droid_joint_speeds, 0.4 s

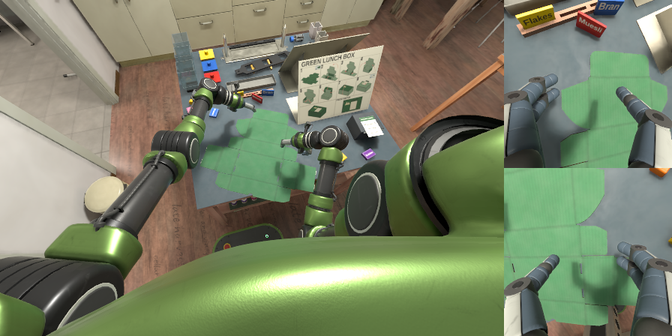R joints 28 -10 122 48 -94 95, 450 -305 95, 31 -1 -95, -44 -89 -13, 86, tips 0 -52 146, 12 51 147, -12 51 147. L joints -19 52 26 60 -75 50, 723 -144 99, 31 -43 -85, -56 -80 20, 85, tips 0 51 146, 12 -51 147, -12 -50 147. Torso joints 578. Base. Camera 92 -16 821, 39 -10 -91, -26 -97 0

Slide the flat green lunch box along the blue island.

[0.00, -0.03, 0.04, 0.00, -0.01, 0.00, 0.32, 0.000, 0.000, 0.000, 0.000, 0.000, 0.000, 0.000, 0.000, 0.000, 0.00, -0.10, 0.21, -0.02, -0.05, 0.09, 0.32, 0.000, 0.000, 0.000, 0.000, 0.000, 0.000, 0.000, -0.003, 0.000, 0.000, -0.032, 0.020, 0.000]
